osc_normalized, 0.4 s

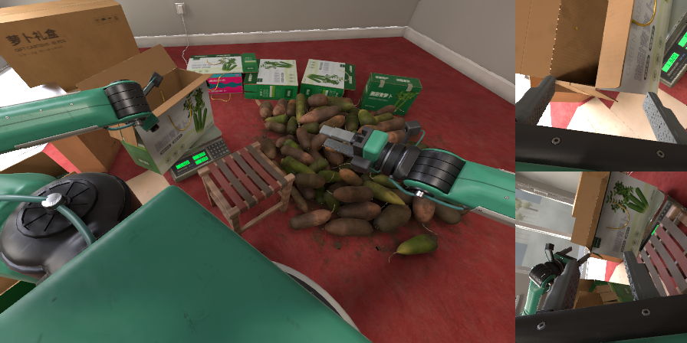R 509 147 511, 7 98 -16, 46 -18 -87, 50. L 307 665 462, 28 73 -62, 15 -67 -73, 99. Camera 108 45 838, 50 40 -77, 62 -78 0

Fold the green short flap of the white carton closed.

[0.000, 0.001, 0.000, 0.000, 0.000, 0.000, 0.09, 0.062, 0.139, -0.105, -0.008, -0.011, 0.013, -0.80]
